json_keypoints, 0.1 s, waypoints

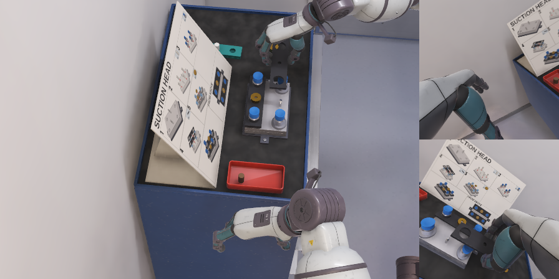R 632 -476 1074, 2 -2 -100, 100 -4 2, 41, tips 21 28 153, 34 88 155, 9 89 154. L 683 123 1140, 0 0 -100, -100 0 0, 119, tips 22 14 152, 30 -130 154, 6 -130 154. Base. Camera 709 729 2489, 6 -54 -84, -100 -8 -2
{"right": {"points": [629.7, -473.7, 1194.3, 602.0, -474.2, 1073.7, 662.5, -476.9, 1075.0], "thumb": [20.9, 27.5, 153.1], "index": [33.8, 88.1, 154.8], "middle": [9.1, 88.9, 154.4]}, "left": {"points": [682.7, 123.2, 1260.2, 613.0, 123.2, 1140.3, 752.0, 123.4, 1140.1], "thumb": [21.5, 13.6, 151.9], "index": [29.9, -129.6, 153.6], "middle": [5.8, -130.1, 154.5]}, "base": [0.0, 0.0, 0.000]}

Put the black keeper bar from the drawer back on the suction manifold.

{"right": {"points": [625.4, -441.8, 1195.9, 605.1, -441.4, 1075.4, 652.0, -443.5, 1076.6], "thumb": [22.4, 46.2, 149.2], "index": [32.7, 77.7, 152.7], "middle": [8.8, 80.3, 152.2]}, "left": {"points": [682.7, 123.8, 1260.4, 613.1, 123.7, 1140.5, 752.1, 123.9, 1140.4]}, "base": [0.0, 0.2, 0.000]}
